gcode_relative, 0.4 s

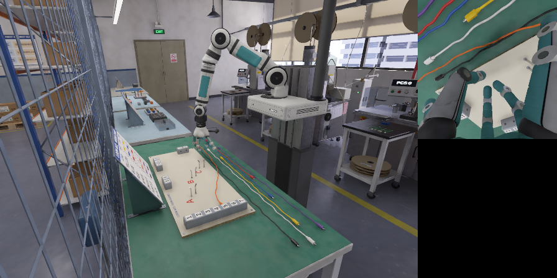R 425 -216 890, 0 1 -100, 100 10 0, 21, tips 0 -18 147, 113 -36 129, 11 15 147, -11 15 147, -113 -36 129. Base. Camera 883 987 1443, -36 -86 -36, -92 40 -4

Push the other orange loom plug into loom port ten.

G91 G1 X-20.5 Y-90.5 Z-1.5 A0.0 B0.0 C2.3 S21.3
